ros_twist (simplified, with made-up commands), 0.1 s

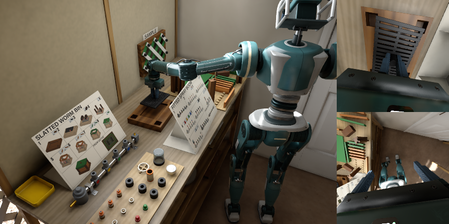R 404 -103 1332, 0 0 -100, 0 -100 0, 110. L 126 699 976, 0 0 -100, -43 -90 0, 17. Base. Camera -1196 510 1835, 80 7 -59, 7 -100 -1

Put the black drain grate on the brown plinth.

right_twist: {linear: {x: 0.000, y: 0.000, z: 0.000}, angular: {x: 0.00, y: 0.00, z: 0.00}}
right_gripper: {position: 0.110}
left_twist: {linear: {x: -0.040, y: 0.009, z: -0.074}, angular: {x: -0.01, y: 0.00, z: 0.19}}
left_gripper: {position: 0.000}
cmd_vel: {linear: {x: 0.000, y: 0.000}, angular: {z: 0.00}}
